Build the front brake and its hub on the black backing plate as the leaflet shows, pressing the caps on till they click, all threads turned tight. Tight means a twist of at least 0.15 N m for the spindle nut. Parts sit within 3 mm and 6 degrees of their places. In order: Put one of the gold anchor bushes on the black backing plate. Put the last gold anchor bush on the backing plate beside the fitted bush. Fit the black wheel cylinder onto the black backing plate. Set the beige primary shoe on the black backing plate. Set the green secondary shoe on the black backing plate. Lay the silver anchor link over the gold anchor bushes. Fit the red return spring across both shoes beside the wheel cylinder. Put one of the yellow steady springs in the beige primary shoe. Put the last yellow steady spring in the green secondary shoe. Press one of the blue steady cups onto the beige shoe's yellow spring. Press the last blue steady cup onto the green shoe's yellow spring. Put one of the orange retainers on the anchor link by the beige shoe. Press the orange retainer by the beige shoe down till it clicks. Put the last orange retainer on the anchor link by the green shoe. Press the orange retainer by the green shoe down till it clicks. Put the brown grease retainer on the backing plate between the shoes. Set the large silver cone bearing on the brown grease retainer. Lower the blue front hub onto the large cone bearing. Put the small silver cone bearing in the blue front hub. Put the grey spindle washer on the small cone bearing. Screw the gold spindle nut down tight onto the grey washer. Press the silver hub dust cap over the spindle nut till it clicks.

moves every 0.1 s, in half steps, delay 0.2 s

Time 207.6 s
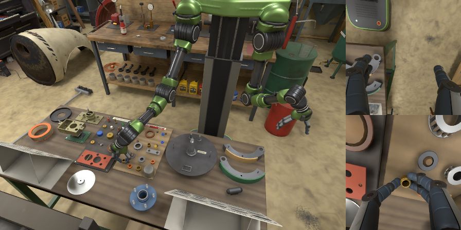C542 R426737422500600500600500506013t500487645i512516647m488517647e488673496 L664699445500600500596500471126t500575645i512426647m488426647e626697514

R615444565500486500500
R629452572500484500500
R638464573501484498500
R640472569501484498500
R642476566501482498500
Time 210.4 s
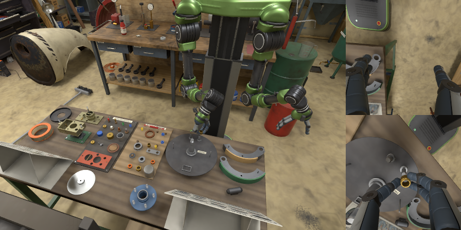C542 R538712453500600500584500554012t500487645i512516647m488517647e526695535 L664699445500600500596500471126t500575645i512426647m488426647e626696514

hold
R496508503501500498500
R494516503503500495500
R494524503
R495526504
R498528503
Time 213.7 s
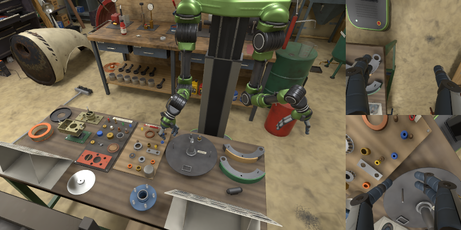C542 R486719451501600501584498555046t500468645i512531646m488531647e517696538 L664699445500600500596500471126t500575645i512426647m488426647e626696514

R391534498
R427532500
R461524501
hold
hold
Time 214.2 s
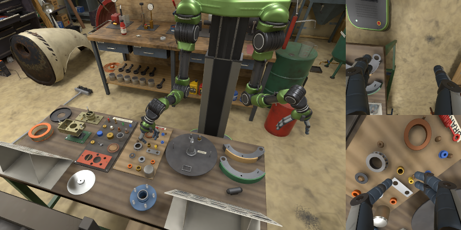C542 R462726451501600501583499555046t500468645i512531646m488531647e512695534 L664699445500600500596500471126t500575645i512426647m488426647e626696514

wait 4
R502498501
hold
hold
hold
R501514503497500501500t500504500i500496500m500496500
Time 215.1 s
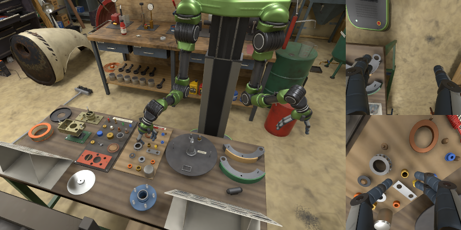C542 R460727451500600500583500555046t500468645i512531646m488531647e512695534 L664699445500600500596500471126t500575645i512426647m488426647e626696514

R503530504t500505500i500495500m500495500
R502546505t500505500m500495500
R501548503t500505500i500495500m500495500 L501498503
R501542503t500505500i500495500m500495500
R501532503t500505500i500495500m500495500
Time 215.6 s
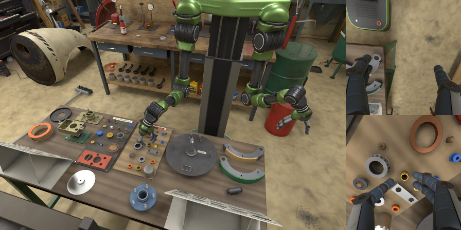C542 R460733451500600499583500555035t500473645i512526646m488526647e513695536 L664699445500600500596500471126t500575645i512426647m488426647e626696514

R501518503t500505500i500495500m500495500
Rt500505500i500495500m500495500
Rt500505500i500495500m500495500
R500500500t500505500i500495500m500495500
Rt500505500i500495500m500495500
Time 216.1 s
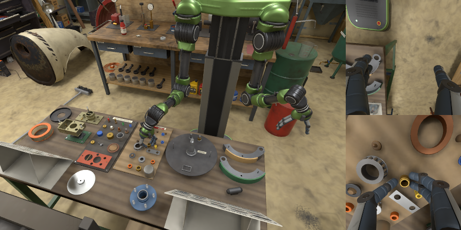C542 R460738451500600499583501555022t500480645i512519646m488519647e514695537 L664699445500600500596500471126t500575645i512426647m488426647e626696514

Rt500505500i500495500m500495500
Rt500501500i500499500m500499500
Rt500504498i500497499m500497499
Rt500507496i500495497m500495497
R501496503t500509496i500494497m500494497
R505476503i500493498m500493498
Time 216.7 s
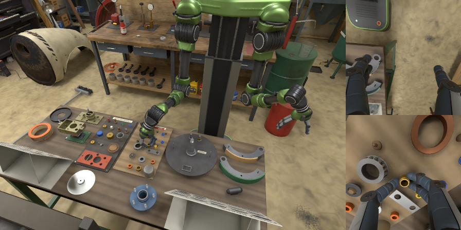C542 R460738451500600499583501555014t500484646i512516647m488515647e513695537 L664699445500600500596500471126t500575645i512426647m488426647e626696514

R516452504i500493498
R552430506
R588422510500502500500
R621426513
R639436514
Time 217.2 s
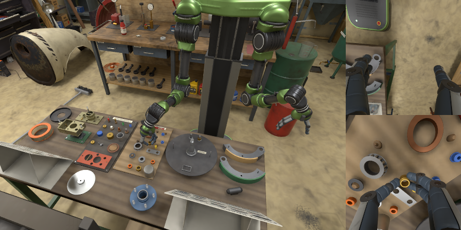C542 R463732451500600499583501555012t500485645i512515646m488515647e514695537 L664699445500600500596500471126t500575645i512426647m488426647e626696514

R650446515
R652454514
R653458517
R653462517
R647466516
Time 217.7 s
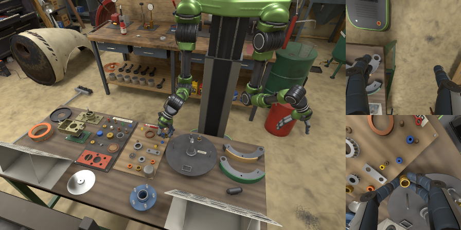C542 R491719454499600499584501555012t500485645i512515646m488515647e519696542 L664699445500600500596500471126t500575645i512426647m488426647e626696514

R635472514
R606482511
R577492509
R544500507
hold
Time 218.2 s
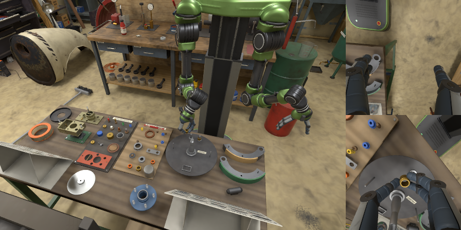C542 R520712457499600499584502555012t500485645i512515646m488515647e522696542 L664699445500600500596500471126t500575645i512426647m488426647e626696514

hold
hold
R499498502
hold
hold
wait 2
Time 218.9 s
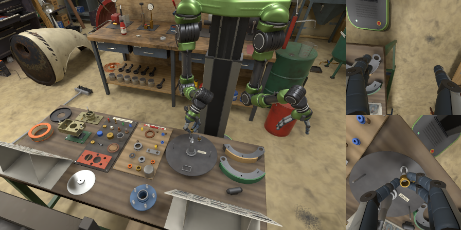C542 R526712457500600499584501555012t500485645i512515646m488515647e522696541 L664699445500600500596500471126t500575645i512426647m488426647e626696514

hold
R497508501502500497500
R496516500503500490500t500507498m500493497
R496524500
R497528501
R499530502501500498500
R499530502
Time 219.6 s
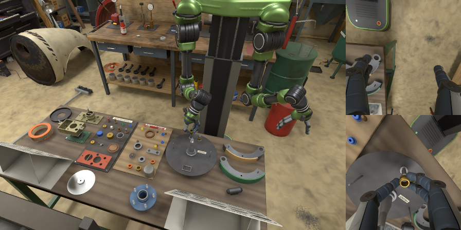C542 R525715457504600501584497555012t500485645i512515646m488514646e522696541 L664699445500600500596500471126t500575645i512426647m488426647e626696514

R499536502
R499544502
R499542502
R499536502
R499520502
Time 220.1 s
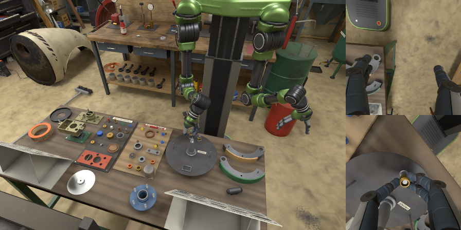C542 R525723457504600502584496555012t500485645i512515646m488514646e521696544 L664699445500600500596500471126t500575645i512426647m488426647e626696514

R499510502
hold
hold
hold
R499500502t500503499i500496499m500497499 L486484492500506500500t500491500i500509500m500509500
Rt500499500i500499500m500499500 L467472477500512500500t500488500i500512500m500512500
